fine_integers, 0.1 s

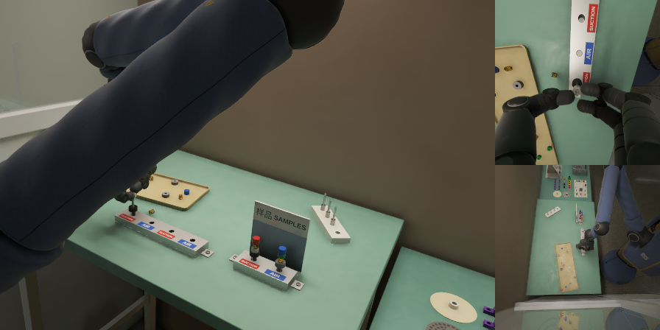R 464 -486 69, 1 0 -100, -69 72 -1, 5, tips 0 -16 158, 15 14 161, -15 10 159. Base. Camera -394 -479 501, 88 -30 -37, -28 -95 9
46422,-48610,6874,-11630,29098,-50,533,0,-1586,15848,1517,1379,16053,-1517,1015,15905,0,0,0

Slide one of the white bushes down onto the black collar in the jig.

46447,-48600,6621,-11630,29097,-54,175,0,-1326,15692,1517,1082,15939,-1517,1074,15915,4,-4,-2
